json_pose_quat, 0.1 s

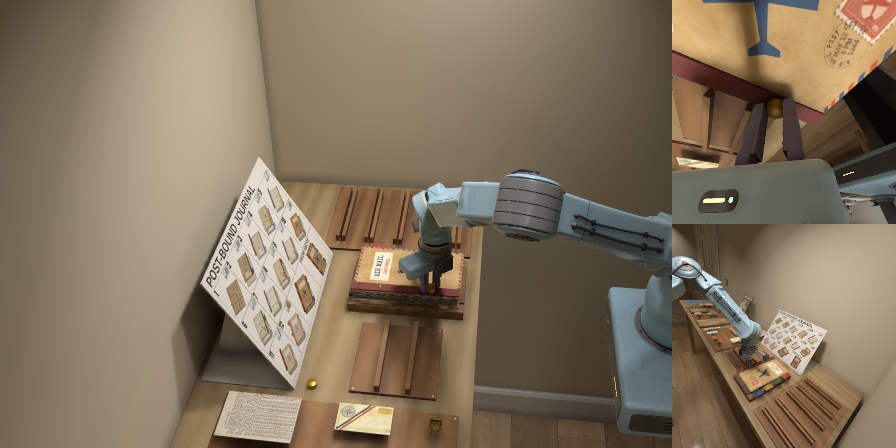R 540 -71 68, 0 0 -100, -77 -64 0, 19. Base. Camera 455 1249 1240, 17 -78 -61, -98 -17 -5
{"arm": {"position": [0.540, -0.071, 0.068], "rotation": [0.001, -0.906, 0.422, -0.001], "gripper": 0.019}, "base": [0.000, 0.000, 0.000]}

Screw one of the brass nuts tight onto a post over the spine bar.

{"arm": {"position": [0.541, -0.073, 0.068], "gripper": 0.031}}
